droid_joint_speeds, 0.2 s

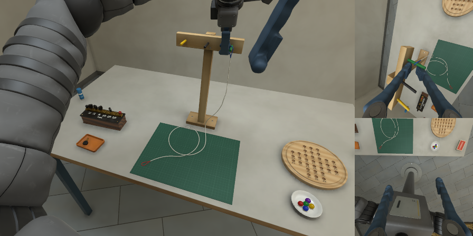R joints 144 16 -93 90 -83 126 -168, 340 0 543, 0 0 -100, 36 -93 0, 124. L joints 116 29 -101 72 -120 100 -62, 711 214 397, 43 7 -90, -86 -28 -43, 13. Camera 94 42 633, 66 37 -65, 49 -87 0

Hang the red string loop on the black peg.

[0.00, 0.00, 0.00, 0.00, 0.00, 0.00, 0.00, 0.00, 0.05, 0.02, 0.00, 0.02, 0.01, 0.04, -0.03, 0.90]
